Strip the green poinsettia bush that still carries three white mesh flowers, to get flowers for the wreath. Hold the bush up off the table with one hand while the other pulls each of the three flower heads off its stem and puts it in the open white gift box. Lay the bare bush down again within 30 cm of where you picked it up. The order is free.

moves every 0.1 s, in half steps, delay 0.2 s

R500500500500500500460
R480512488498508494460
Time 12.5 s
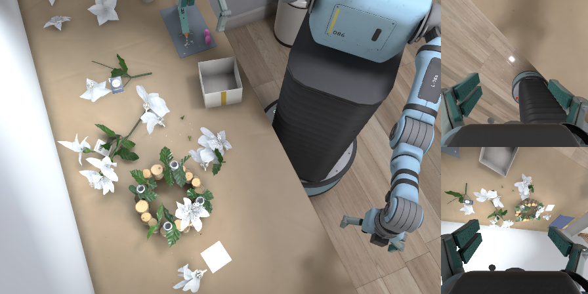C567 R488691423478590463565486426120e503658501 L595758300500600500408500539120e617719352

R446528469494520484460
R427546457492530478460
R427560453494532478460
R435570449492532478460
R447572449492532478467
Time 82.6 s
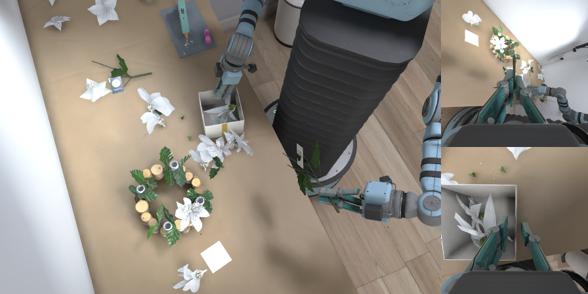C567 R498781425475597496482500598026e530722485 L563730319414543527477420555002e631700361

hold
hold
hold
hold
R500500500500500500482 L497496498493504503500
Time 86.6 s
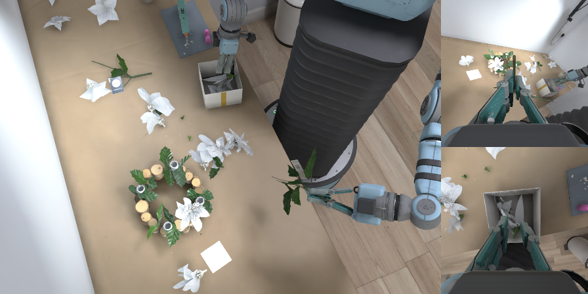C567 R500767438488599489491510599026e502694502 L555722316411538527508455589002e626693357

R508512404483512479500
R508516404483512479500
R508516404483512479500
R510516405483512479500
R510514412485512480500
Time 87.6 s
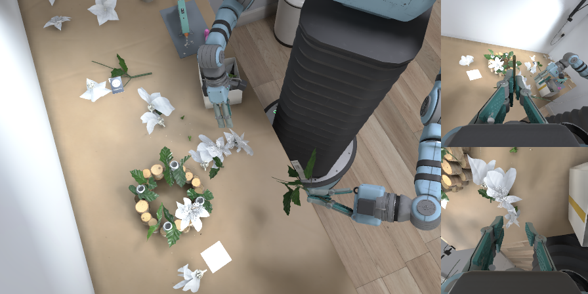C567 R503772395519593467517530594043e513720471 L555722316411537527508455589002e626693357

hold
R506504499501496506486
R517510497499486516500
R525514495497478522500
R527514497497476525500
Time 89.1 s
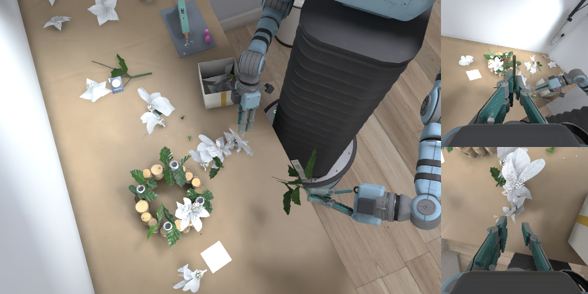C567 R517780393491593464462530588029e544728469 L555722316411538527508455589002e626693357

hold
R500500500500500500500
hold
R502516497500500500492
R505542489
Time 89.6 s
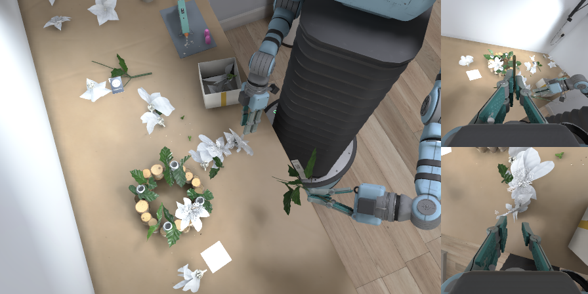C567 R520782393486592463453527584029e551728469 L555722316411537527508455589002e626693357

R506556487
R503552485
R499544487
R496538488
R495528489
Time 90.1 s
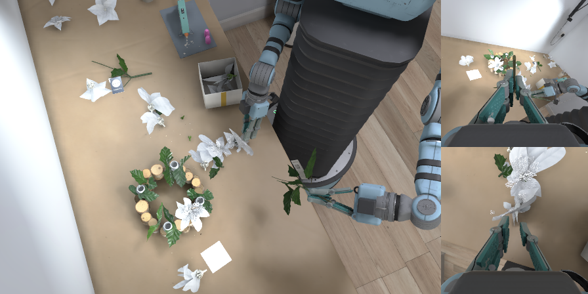C567 R520793389486592463452526584021e551729465 L556722316411538527508455589002e626693357

hold
hold
hold
hold
R500502500500500500479
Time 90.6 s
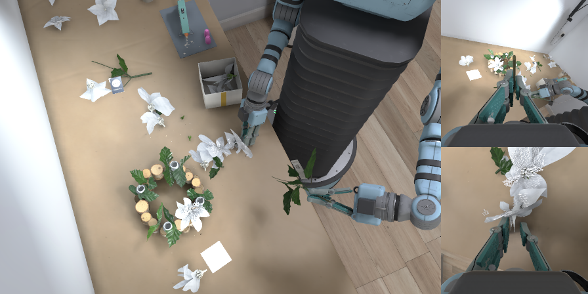C567 R520798388486592463453527584021e550729463 L555722316411537527508455589002e626693357

hold
hold
hold
hold
hold
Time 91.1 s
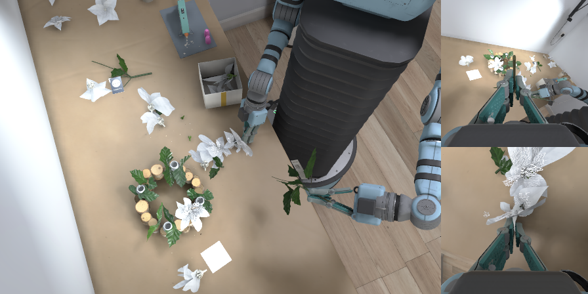C567 R520798388486592463453527584002e550729462 L555722316411537527508455589002e626693357

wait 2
R502474504
R505448506
R507430507
R504420508
R500410510501500498500
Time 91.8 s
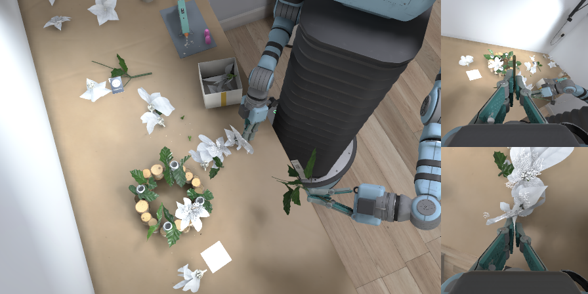C567 R520792388486592463452527584002e552729464 L555722316411537527508455589002e626693357

R497412518502502497500
R490426535507506490500
R482448553513512485500
R475470571516514480500
R469480583520516478500
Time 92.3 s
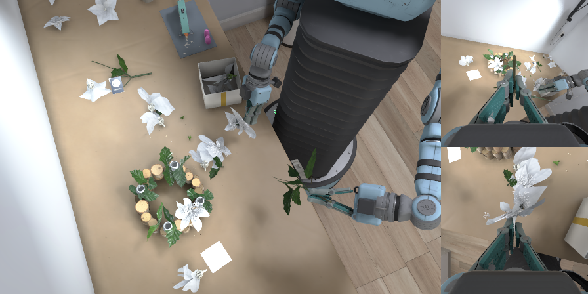C567 R520770394487593464455527585002e550728469 L556722316411537527508455589002e626693357

R468488585522516476500
R469488583522516476500
R473488581520516478500
R474488579519514479500
R474486579519514476500
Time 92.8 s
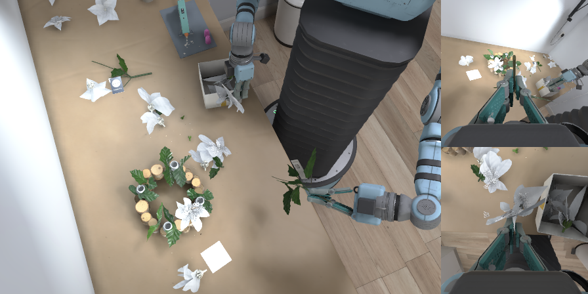C567 R512764416503598482474518595002e515716486 L555722316411537527508455589002e626693357

R476486573518514478500
R477488569516514480500
R478488563515514481500
R481488555514514483500
R486488541512510486500
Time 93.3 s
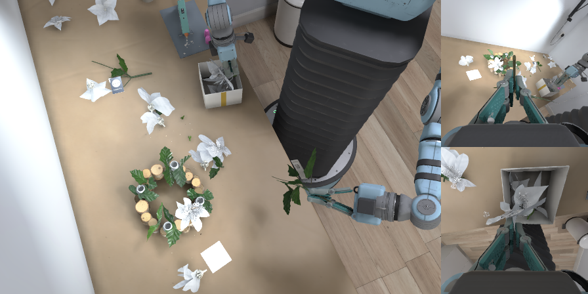C567 R506761435519598495489507599002e489683495 L555722316411537527508455589002e626693357

R491492523507506493500
hold
hold
hold
hold
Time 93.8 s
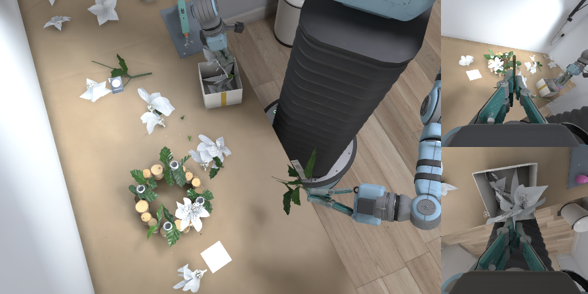C567 R503759442526597500495501600002e481666489 L555722316411538527508455589002e626693357

hold
R496518502
R494538501
R500556500
R502566501
